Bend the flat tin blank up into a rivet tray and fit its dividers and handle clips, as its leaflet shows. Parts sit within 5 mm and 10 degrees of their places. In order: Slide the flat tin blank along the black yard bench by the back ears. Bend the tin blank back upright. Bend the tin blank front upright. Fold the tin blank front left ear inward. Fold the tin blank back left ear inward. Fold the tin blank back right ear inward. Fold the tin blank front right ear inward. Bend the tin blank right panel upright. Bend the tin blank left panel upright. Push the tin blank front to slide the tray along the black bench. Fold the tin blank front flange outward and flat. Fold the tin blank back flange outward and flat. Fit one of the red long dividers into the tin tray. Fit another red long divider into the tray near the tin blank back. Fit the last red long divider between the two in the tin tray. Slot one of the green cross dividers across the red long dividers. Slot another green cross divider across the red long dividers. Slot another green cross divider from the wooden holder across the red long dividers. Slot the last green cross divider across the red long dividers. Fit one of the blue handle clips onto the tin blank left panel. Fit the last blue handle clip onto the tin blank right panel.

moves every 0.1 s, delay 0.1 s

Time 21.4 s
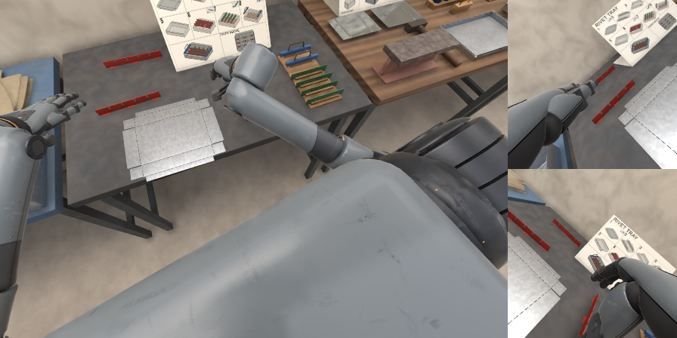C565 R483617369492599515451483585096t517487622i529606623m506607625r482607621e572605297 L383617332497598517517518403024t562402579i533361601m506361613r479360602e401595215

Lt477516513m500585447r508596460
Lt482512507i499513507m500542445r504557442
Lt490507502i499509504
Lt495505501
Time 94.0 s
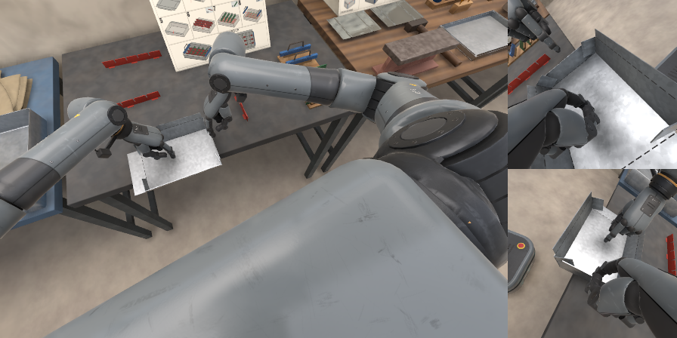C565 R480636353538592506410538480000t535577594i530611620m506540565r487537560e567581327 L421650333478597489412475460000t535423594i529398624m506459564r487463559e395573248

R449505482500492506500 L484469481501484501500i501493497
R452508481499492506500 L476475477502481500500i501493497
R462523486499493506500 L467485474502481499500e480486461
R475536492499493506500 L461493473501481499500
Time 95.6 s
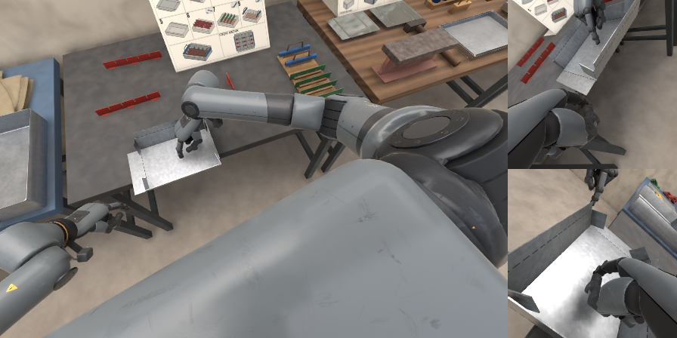C565 R457656348517598507409518462000t536577594i530614619m506540565r487537560e550591325 L406655275499599485498485401000t535423594i529390620m506459564r487463559e388562182

R502518500i499494502 L515535495501485499500
Ri499494503 L509525499500490500500
R503518500503501491500 L503514502500495500500
R504518501i499494503 L500506503
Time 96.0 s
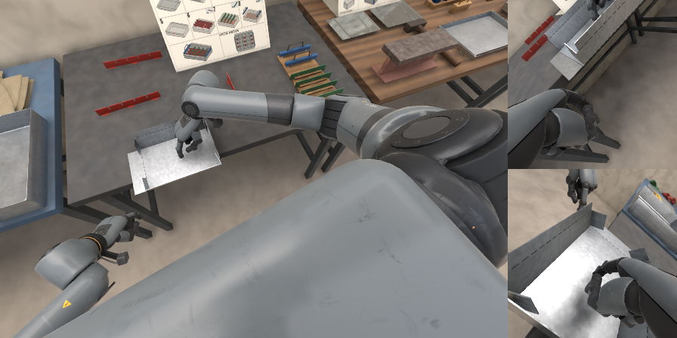C565 R456656348517598507409518462000t536577594i530612620m506540565r487537560e549591325 L412666273502599486514486402000t535423594i529390620m506459564r487463559e396575178

hold
Ri499493502
Ri499492502
Ri499493502
Ri499492503
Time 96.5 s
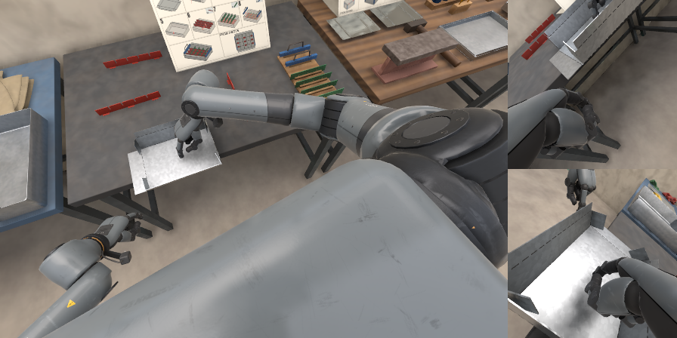C565 R457656348517598506409518462000t536577594i530612620m506540565r487537560e550591325 L412666273502599486514486402000t535423594i529390620m506459564r487463559e396575178

L499500503
hold
Ri499491503
Ri499491504 L498502502
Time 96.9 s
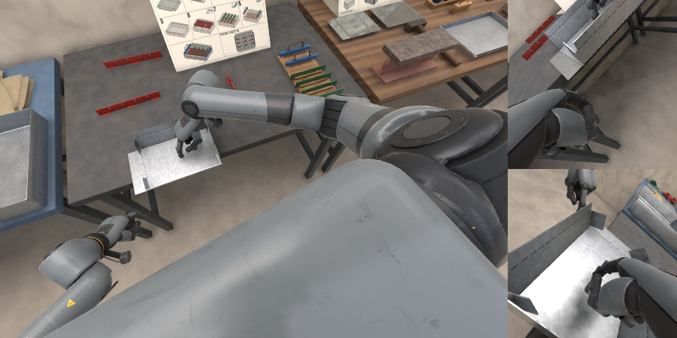C565 R456656348517598506409518462000t536577594i530611620m506540565r487537560e550591325 L412666273502599486514486402000t535423594i529390620m506459564r487463559e396575179

Ri499490504
Lt501499500i500498499m500501501
Lt509494497i501489495m500503515r500502506
Lt518487494i502480489m500479551r500494537
Lt520481487i503478485m500424556r497452560
Ri499490503 Lt513480482i502479483m500390519r492404537
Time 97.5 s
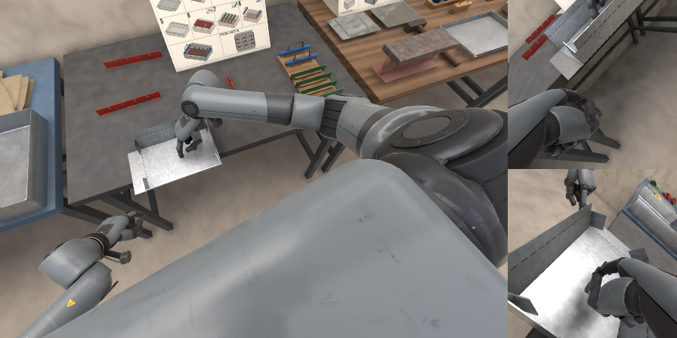C565 R456656348517598506409518462000t536577594i530611620m506540565r487537560e550591325 L412666273502599486514486402000t550414591i531375613m506454603r488464585e396575179

Lt504486485m500415489r492406502
R505519501 Lt500494492i501493492m500463481
Ri499490503 Lt498497497m500490491
Ri499489503 Lm500493492r499491491
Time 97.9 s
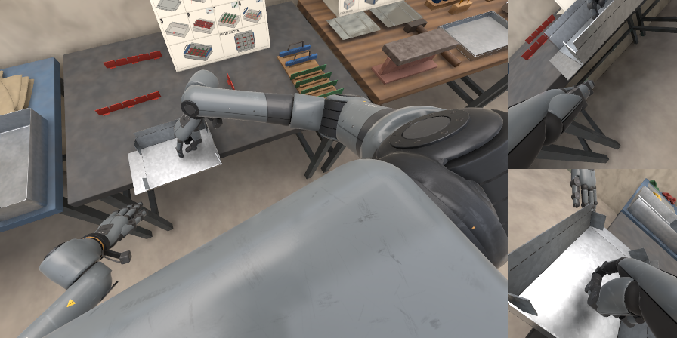C565 R456656348517598506409518462000t536577594i530611620m506540565r487537560e550591325 L412666273502599486514486402025t559398574i533359599m506353608r479363604e396575179

R505518501 L499503506
R505517501i499489504 L499505512
Ri499489504 L500507519t500500501m500499499
R506517502 L500508524
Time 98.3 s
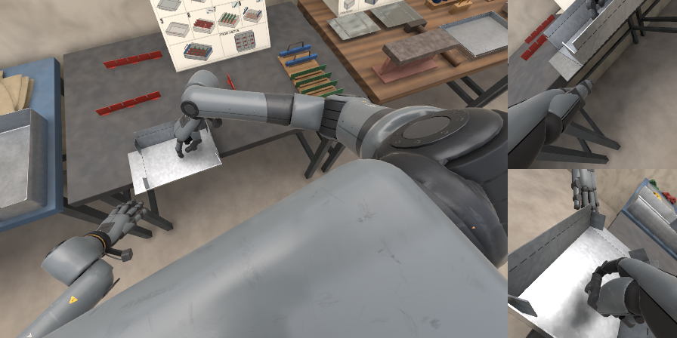C565 R456655348517598506409518463000t536577594i530610620m506540565r487537560e550591325 L412667276502599486514486402027t559397574i533360600m506347601r478356597e396579182

L499503521t499500500
L497495513
L495489506
L495486502
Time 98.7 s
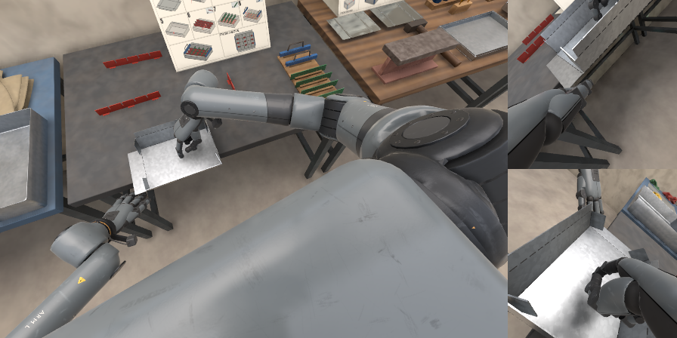C565 R456655348517598506409518463000t536577594i530610621m506540565r487537560e550590325 L412666283502599486514486402027t558397574i533360600m506347601r478356597e395580185

L495486501500502500500
L494486503500505500500
L491488506500510500500
L488491508501515499500i501494493
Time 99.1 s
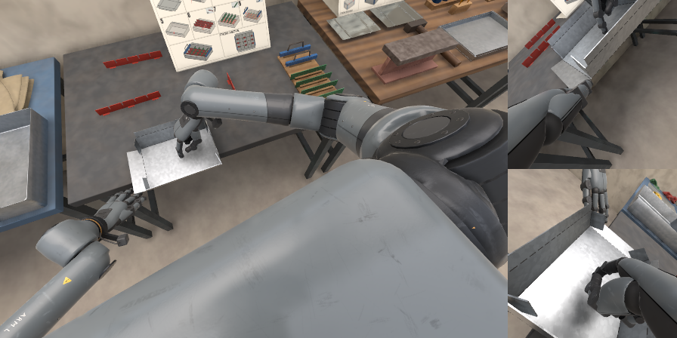C565 R456655348517598507409518463000t536577594i530610621m506540565r487537560e550590325 L410661282501599485509485401025t558397574i533363603m506347601r478356597e391574186

L486493509502517499500i501493491
L485494511502518499500i501493490
R506517501 L485495514503519499500i501492489
L485495517503519499500i501492488
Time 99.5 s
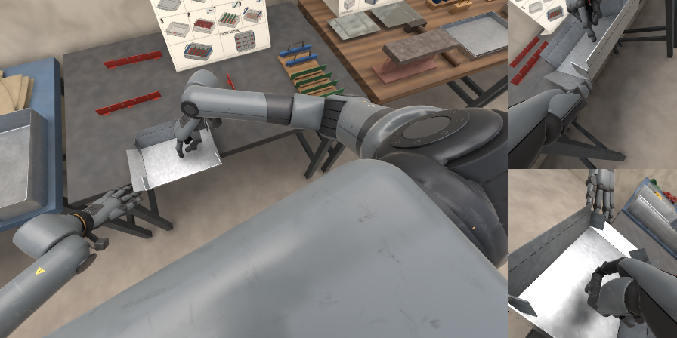C565 R456655348517598507409519463000t536577594i530610621m506540565r487537560e550590325 L405659284498599486483486403025t558397574i533363603m506347601r478356597e385565192

L485494519503518499500i501491487
L486494521502518499500i501492488
L487495524502518498500i501493488
L488496527502517498500i501493490e494495528
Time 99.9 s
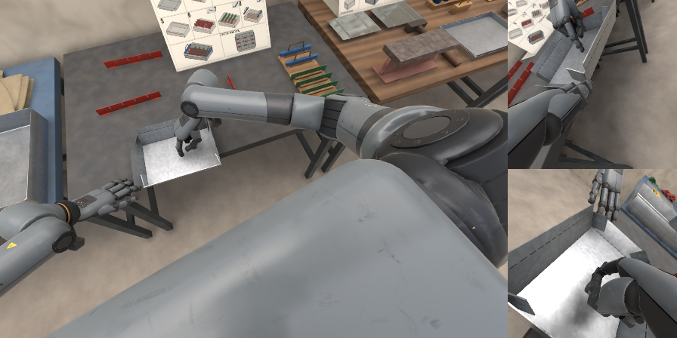C565 R456655349517598507408519464000t536577594i529609621m506540565r487537560e550590325 L399657290494599489455488411027t558397574i533360598m506347601r478356597e381560202

L490496528503515498500i501492489e496499527
L492496528503514497500i501493491e499506524
Ri499491502 L495498522501514497500e501509521
Ri499492502 L497498517501513498500i501495495e501507518
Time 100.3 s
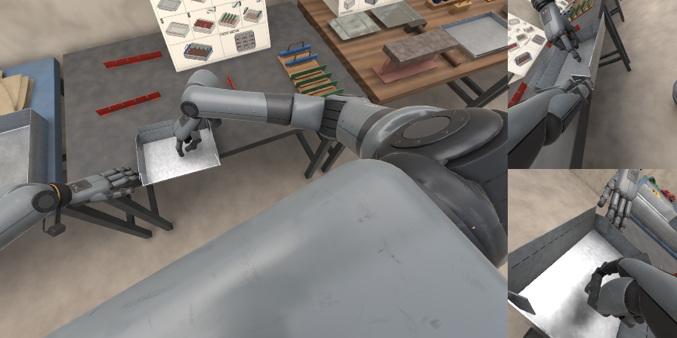C565 R456655348517598507409519464000t536577594i529609621m506540565r487537560e550590325 L395656300495600494436492423028t558397574i533357592m506347601r478356597e381561212

L498499513501511499500
Ri499491503 L500500510500509500500i500496496
L501499510500508500500i500496496
L502500508500506500500i500496497
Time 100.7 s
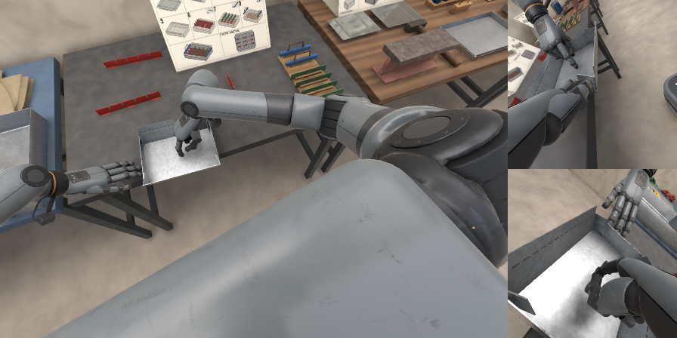C565 R456655348517598507409519464000t536577594i529609621m506540565r487537560e550590325 L394655304495600495425493434029t558397574i534356592m506347601r478356597e381563217

Ri499492503 L504500507499505500500
L504500506499504501500
L505499506498502502500
Ri499493503 L506497505496501504500i500499499
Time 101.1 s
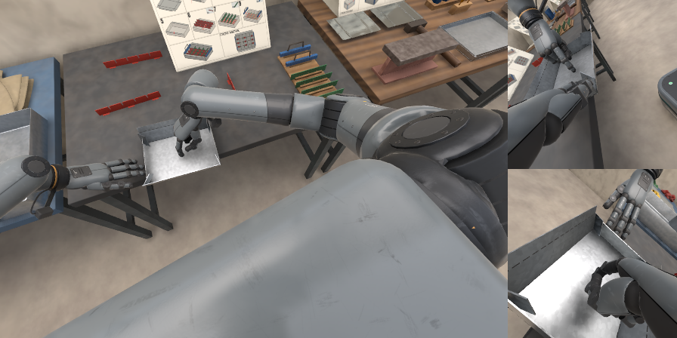C565 R456655348517598507409519464000t536577594i529609621m506540565r487537560e550590325 L394655306493600495421491439030t558397574i534353591m506348602r478356597e381563219

L508495506494501507500
L509495506493501509500i500501501
Ri499494502 L511495506492501510500i499504506m500497497
L512495507491500511500
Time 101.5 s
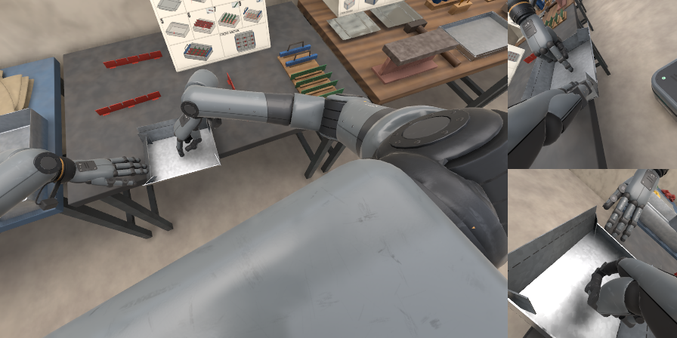C565 R456655349517598507408519464000t536577594i529609621m506540565r487537560e550590325 L397651307483598487423479440029t558397574i534353591m506350604r478356597e381561224

L512496507491500511500m500496495
L510498507492501510500i500502502
Ri499494502 L507500505494501508500
L505502504495501506500
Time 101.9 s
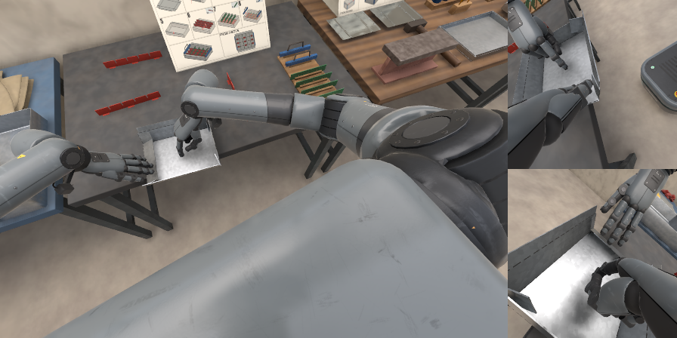C565 R456655348517598507408519464000t536577594i530610621m506540565r487537560e550590325 L401649309470592477427462444028t558397574i533357597m506346600r478356597e382561230

Ri499494502 L503503503496500504500
hold
Ri500494501 Lm500499499
Lm500499500
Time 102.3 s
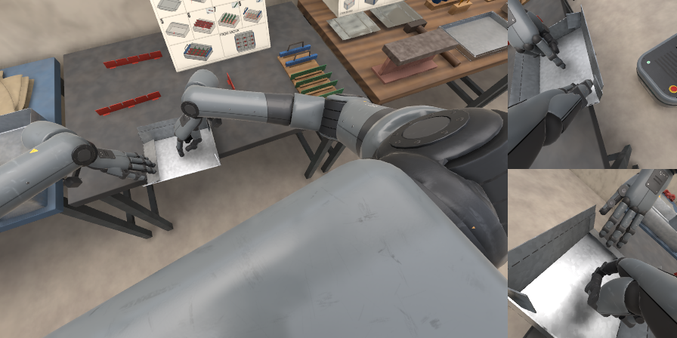C565 R457655349517598507408519464000t536577594i530610621m506540565r487537560e550591325 L402648310467591474428458444028t558397574i533357597m506347600r478356597e382561232

hold
Ri499492502
Lm500501501
Lm500502502
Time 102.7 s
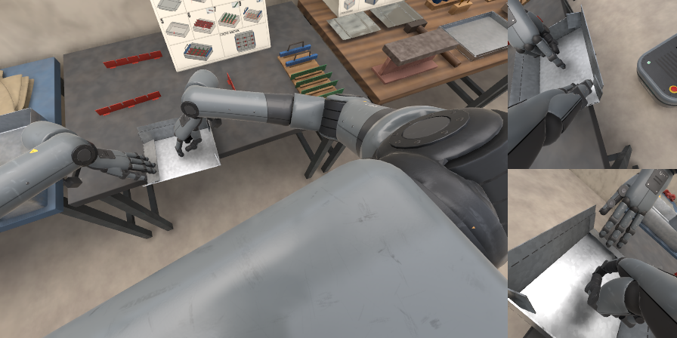C565 R456655349517598507408519465000t536577594i530610620m506540565r487537560e550591325 L402648310467591474428458444028t558397574i533357597m506346601r478356597e382561232

Ri499493503 Lm500501501
Ri499494503 Lm500499499
Lm500499498
Ri499492503 Lm500500499
